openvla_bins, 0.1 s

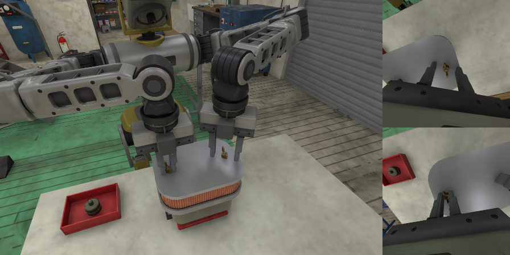R -52 88 452, 3 81 59, 95 -20 22, 13. L 79 60 483, 3 81 59, 97 13 -22, 45. Base. Camera 521, -3 -81 -59

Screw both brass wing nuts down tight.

128 128 128 128 128 128 0 128 125 126 128 128 128 105 128 128 128
